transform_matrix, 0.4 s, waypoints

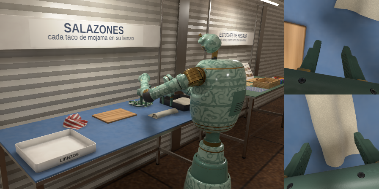R 455 -14 95, 0 0 -100, 100 1 0, 78. L 519 201 114, 1 0 -100, -100 -2 -1, 38. Base. Camera -795 1474 643, 70 -67 -24, -69 -73 2
right matrix: -0.014 1.000 0.000 0.455 1.000 0.014 -0.001 -0.014 -0.001 0.000 -1.000 0.095; gripper: 0.078
left matrix: 0.023 -1.000 0.007 0.519 -1.000 -0.023 0.002 0.201 -0.002 -0.007 -1.000 0.114; gripper: 0.038
base: 0.000 0.000 0.000

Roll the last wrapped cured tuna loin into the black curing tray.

right matrix: -0.013 1.000 0.001 0.447 1.000 0.013 -0.002 0.007 -0.002 0.001 -1.000 0.065
left matrix: 0.023 -1.000 0.004 0.519 -1.000 -0.023 0.003 0.201 -0.003 -0.004 -1.000 0.114
